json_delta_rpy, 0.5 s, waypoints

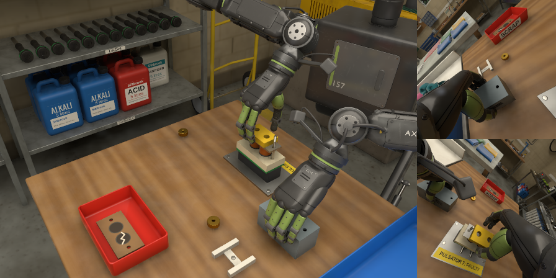R 401 -89 917, -1 3 -100, 96 -28 -1, 55, tips 15 12 125, 24 82 126, 7 82 126, -10 40 61, -22 40 55. L 529 66 838, -1 0 -100, -97 24 1, 54, tips 15 -12 124, 21 -81 126, 4 -81 126, -12 -81 121, -28 -80 109. Base. Camera 1013 278 1416, -61 -52 -60, -65 76 0

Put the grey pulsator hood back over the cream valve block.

{"right": {"position": {"x": 2.8, "y": -49.5, "z": 37.7}, "rotation": {"roll": 0.0, "pitch": 0.0, "yaw": 3.6}, "thumb": {"thumb_x": 0.1, "thumb_y": 0.3, "thumb_z": 0.0}, "index": {"index_x": -0.1, "index_y": -0.2, "index_z": 0.0}, "middle": {"middle_x": 0.2, "middle_y": 0.4, "middle_z": 0.0}, "ring": {"ring_x": 0.2, "ring_y": -0.1, "ring_z": 3.3}, "little": {"little_x": 1.1, "little_y": -1.0, "little_z": 4.1}}, "left": {"position": {"x": 0.0, "y": 0.0, "z": 0.4}, "grip": 0.38, "thumb": {"thumb_x": 1.0, "thumb_y": -22.6, "thumb_z": -2.9}, "index": {"index_x": 0.0, "index_y": 11.3, "index_z": -1.0}, "middle": {"middle_x": -0.1, "middle_y": 5.4, "middle_z": -0.9}, "ring": {"ring_x": -0.1, "ring_y": 4.2, "ring_z": 0.2}, "little": {"little_x": 0.0, "little_y": 2.7, "little_z": 0.0}}, "base": {"forward": 0.0, "left": 0.1, "turn_left": 0.0}}
